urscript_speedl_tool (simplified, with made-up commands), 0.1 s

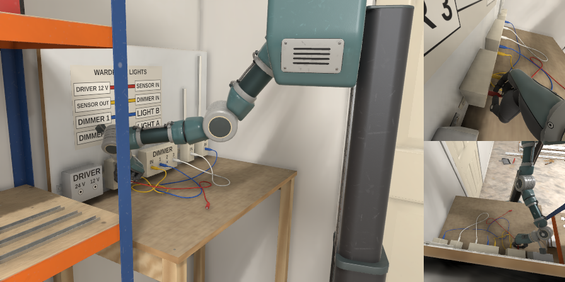R -296 402 1160, -37 90 23, 64 7 76, 0, tips 14 37 105, 18 57 108, 6 45 63, -10 43 56, -22 41 51. Base. Camera 442, 0 21 98, 100 -2 0

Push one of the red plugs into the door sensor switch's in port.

speedl(in_tool([-0.022, 0.002, -0.002, 0.03, -0.02, -0.04]), a=5)
rq_move(254)
set_thumb([0.000, 0.000, 0.000])
set_index([0.000, 0.000, 0.000])
set_middle([0.000, 0.000, 0.000])
set_ring([0.000, 0.000, 0.000])
set_little([0.000, 0.000, 0.000])
set_base([0.006, -0.002, 0.01])
